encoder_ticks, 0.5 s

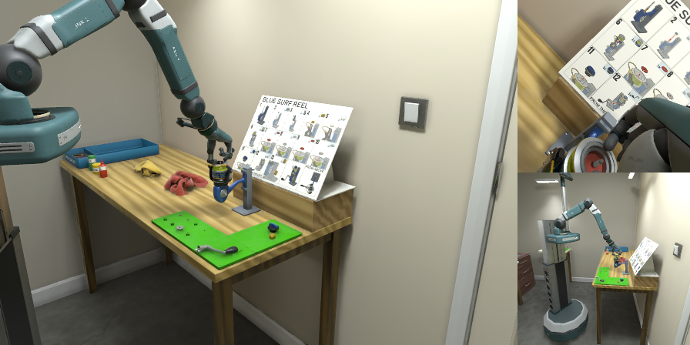R joints -33 51 105 -13 0, 535 332 1002, 0 0 -100, 83 55 0, 16, tips 18 25 107, 17 68 108, 6 44 67. Torso joints 852. Base. Camera 419 -990 1391, 17 94 -30, 98 -18 0
1668,2629,3242,1901,2047,16,18,25,107,17,68,108,6,44,67,852,0,0,2048

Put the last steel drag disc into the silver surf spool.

1667,2614,3248,1910,2048,18,17,24,107,17,70,108,6,44,74,852,0,0,2048
